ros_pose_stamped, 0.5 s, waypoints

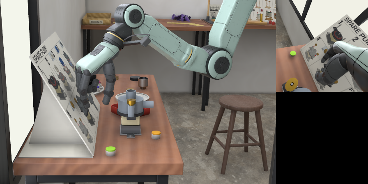R 550 325 110, 0 -2 -100, 75 66 -1, 25, tips 19 25 149, 19 87 150, 8 52 89, -13 48 79. Base. Camera 331 1424 466, 9 -96 -28, -100 -10 2
pose: {position: {x: 0.5502, y: 0.3245, z: 0.1098}, orientation: {x: 0.413, y: 0.911, z: -0.007, w: 0.004}}
gripper: {position: 0.0250}
thumb: {thumb_x: 0.0194, thumb_y: 0.0254, thumb_z: 0.1487}
index: {index_x: 0.0194, index_y: 0.0870, index_z: 0.1499}
middle: {middle_x: 0.0084, middle_y: 0.0520, middle_z: 0.0888}
ring: {ring_x: -0.0134, ring_y: 0.0484, ring_z: 0.0793}
base: {forward: 0.0000, left: 0.0000, turn_left: 0.000}

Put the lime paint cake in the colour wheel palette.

pose: {position: {x: 0.4999, y: 0.4278, z: 0.0546}, orientation: {x: 0.363, y: 0.932, z: 0.000, w: 0.001}}
gripper: {position: 0.0248}
thumb: {thumb_x: 0.0196, thumb_y: 0.0251, thumb_z: 0.1487}
index: {index_x: 0.0193, index_y: 0.0869, index_z: 0.1498}
middle: {middle_x: 0.0083, middle_y: 0.0523, middle_z: 0.0883}
ring: {ring_x: -0.0134, ring_y: 0.0484, ring_z: 0.0789}
base: {forward: 0.0002, left: 0.0000, turn_left: 0.000}
